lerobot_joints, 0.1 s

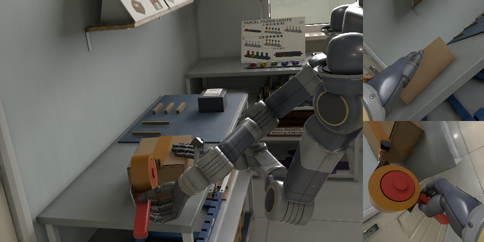R joints -14 53 -75 67 0 -82 -129, 575 114 103, 96 27 -13, 1 -47 -88, 16, tips 13 33 123, 23 65 126, 4 62 126, -12 60 121, -27 58 109. L joints -35 31 -38 57 -60 -54 88, 530 -199 37, 63 -12 -77, -75 18 -64, 30, tips 55 -104 74, 27 -144 96, 5 -153 102, -17 -145 97, -40 -123 85. Torso joints 547. Base. Camera 106 1021 668, 33 -88 -33, -94 -31 -11
{"right_j1.pos": -13.9, "right_j2.pos": 53.4, "right_j3.pos": -74.9, "right_j4.pos": 66.7, "right_j5.pos": 0.3, "right_j6.pos": -81.9, "right_j7.pos": -128.9, "right_grip.pos": 17, "right_thumb_x.pos": 12.7, "right_thumb_y.pos": 32.6, "right_thumb_z.pos": 123.3, "right_index_x.pos": 23.4, "right_index_y.pos": 65.2, "right_index_z.pos": 126.4, "right_middle_x.pos": 4.0, "right_middle_y.pos": 62.5, "right_middle_z.pos": 125.7, "right_ring_x.pos": -11.9, "right_ring_y.pos": 60.0, "right_ring_z.pos": 120.8, "right_little_x.pos": -26.5, "right_little_y.pos": 58.4, "right_little_z.pos": 108.9, "left_j1.pos": -35.5, "left_j2.pos": 31.3, "left_j3.pos": -37.6, "left_j4.pos": 56.8, "left_j5.pos": -60.3, "left_j6.pos": -53.8, "left_j7.pos": 88.0, "left_grip.pos": 31, "left_thumb_x.pos": 55.0, "left_thumb_y.pos": -103.9, "left_thumb_z.pos": 74.5, "left_index_x.pos": 26.7, "left_index_y.pos": -143.6, "left_index_z.pos": 96.5, "left_middle_x.pos": 4.9, "left_middle_y.pos": -153.5, "left_middle_z.pos": 102.0, "left_ring_x.pos": -17.4, "left_ring_y.pos": -145.2, "left_ring_z.pos": 97.3, "left_little_x.pos": -40.0, "left_little_y.pos": -123.2, "left_little_z.pos": 84.8, "t1.pos": 547.4, "forward.pos": 0.0, "left.pos": 0.0, "turn_left.pos": 0.0}

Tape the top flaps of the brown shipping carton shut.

{"right_j1.pos": -17.1, "right_j2.pos": 54.3, "right_j3.pos": -74.3, "right_j4.pos": 64.1, "right_j5.pos": 0.4, "right_j6.pos": -82.2, "right_j7.pos": -128.1, "right_grip.pos": 1, "right_thumb_x.pos": 11.6, "right_thumb_y.pos": 68.4, "right_thumb_z.pos": 106.5, "right_index_x.pos": 19.6, "right_index_y.pos": 39.6, "right_index_z.pos": 116.4, "right_middle_x.pos": 4.5, "right_middle_y.pos": 50.8, "right_middle_z.pos": 121.3, "right_ring_x.pos": -11.2, "right_ring_y.pos": 54.0, "right_ring_z.pos": 119.1, "right_little_x.pos": -26.4, "right_little_y.pos": 57.2, "right_little_z.pos": 108.7, "left_j1.pos": -35.6, "left_j2.pos": 31.1, "left_j3.pos": -37.4, "left_j4.pos": 55.8, "left_j5.pos": -59.2, "left_j6.pos": -52.8, "left_j7.pos": 88.9, "left_grip.pos": 31, "left_thumb_x.pos": 55.3, "left_thumb_y.pos": -103.8, "left_thumb_z.pos": 74.5, "left_index_x.pos": 26.7, "left_index_y.pos": -142.6, "left_index_z.pos": 98.5, "left_middle_x.pos": 4.7, "left_middle_y.pos": -153.5, "left_middle_z.pos": 102.0, "left_ring_x.pos": -17.3, "left_ring_y.pos": -145.1, "left_ring_z.pos": 97.5, "left_little_x.pos": -35.9, "left_little_y.pos": -110.3, "left_little_z.pos": 97.3, "t1.pos": 546.9, "forward.pos": 0.2, "left.pos": -0.1, "turn_left.pos": 0.0}
